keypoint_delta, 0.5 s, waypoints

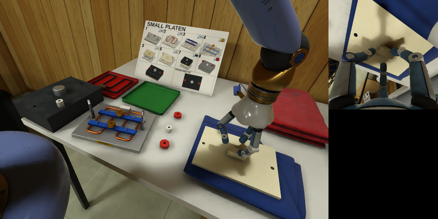R 224 334 312, -1 100 0, 91 1 -42, 40, tips 0 -28 147, 24 14 147, -24 14 147. Camera 416, 4 60 80, 100 -7 0

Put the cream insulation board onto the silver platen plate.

R497530500500501501509499498i500500500m500500500
